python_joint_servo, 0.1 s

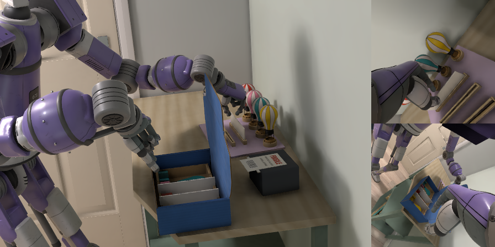R joints 71 54 -34 76 -74 95 74, 508 -301 270, 38 17 -91, -41 91 0, 18, tips 15 24 125, 15 70 126, 6 43 74, -10 40 66. L joints 44 32 -19 86 -1 -85 26, 533 397 100, -18 36 -91, -92 -40 3, 4, tips 15 -33 124, 16 -61 125, 7 -43 74, -10 -41 66. Torso joints 498. Base. Camera 928 -1326 815, -29 88 -39, 96 28 -9
right.servo_j([1.240, 0.946, -0.599, 1.333, -1.296, 1.654, 1.296])
right.gripper.move(0.018)
right.move_thumb(0.015, 0.024, 0.125)
right.move_index(0.015, 0.070, 0.126)
right.move_middle(0.006, 0.043, 0.074)
right.move_ring(-0.010, 0.040, 0.066)
left.servo_j([0.767, 0.553, -0.325, 1.500, -0.013, -1.486, 0.455])
left.gripper.move(0.004)
left.move_thumb(0.015, -0.033, 0.124)
left.move_index(0.016, -0.061, 0.125)
left.move_middle(0.007, -0.043, 0.074)
left.move_ring(-0.010, -0.041, 0.066)
torso.move(0.498)
base.move(0.000, 0.000, 0.000)

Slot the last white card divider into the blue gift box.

right.servo_j([1.240, 0.947, -0.598, 1.335, -1.294, 1.654, 1.296])
right.gripper.move(0.017)
left.servo_j([0.817, 0.515, -0.340, 1.390, -0.077, -1.460, 0.507])
left.move_thumb(0.014, -0.033, 0.124)
left.move_index(0.015, -0.061, 0.125)
left.move_middle(0.007, -0.043, 0.073)
left.move_ring(-0.010, -0.041, 0.065)
